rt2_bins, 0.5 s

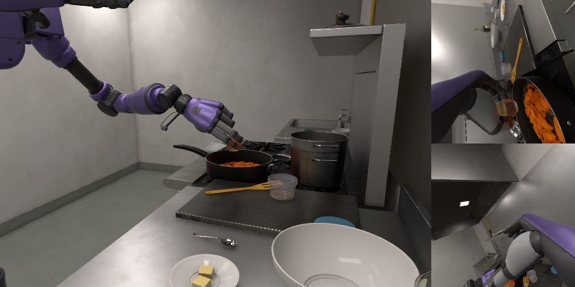R 683 -42 1520, -20 96 -21, 87 27 42, 168, tips 26 -19 216, 37 182 218, 7 183 219, -22 184 213, -49 181 180. L 833 602 1082, 60 55 -58, -69 72 -4, 55, tips 27 -40 218, 42 -122 219, 11 -120 219, -17 -75 98, -39 -73 89. Camera 1209 -589 1348, -35 91 -22, 94 35 -1

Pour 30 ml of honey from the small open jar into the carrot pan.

0 128 128 128 128 128 128 0 128 128 128 128 128 128 128 128 128 128 128 128 128 128 128 129 123 127 66 118 128 194 128 128 128 128 128 128 128 128 128 128 128 128 128 128 128
